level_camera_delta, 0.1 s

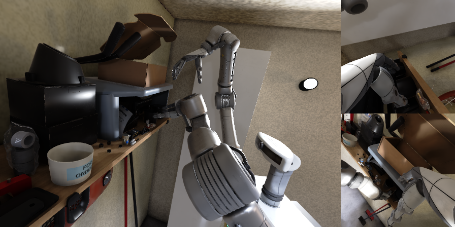R 87 43 797, 0 100 0, -100 0 -3, 104, tips 9 -10 133, 25 112 135, 7 113 135, -11 113 131. L -11 227 765, -81 45 37, -42 0 -91, 81, tips 11 -3 134, 25 -100 136, 6 -100 135, -11 -100 131. Camera 275, 4 27 96, 99 -15 0

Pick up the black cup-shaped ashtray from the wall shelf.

R500500500500500500500 L475509510501498502500t500500500i500500500m500500500r500500500
